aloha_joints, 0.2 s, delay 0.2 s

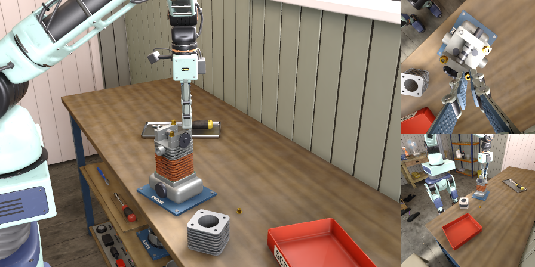R joints 22 54 68 105 -57 64 -92, 464 208 230, -1 0 -100, 34 94 0, 9. Torso joints 454. Base. Camera 97 -823 680, 33 85 -41, 93 -38 -3
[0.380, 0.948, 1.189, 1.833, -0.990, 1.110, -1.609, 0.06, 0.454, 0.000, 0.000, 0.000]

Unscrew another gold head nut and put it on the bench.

[0.432, 1.051, 1.308, 1.833, -1.095, 1.209, -2.409, 0.00, 0.453, 0.000, 0.000, 0.000]
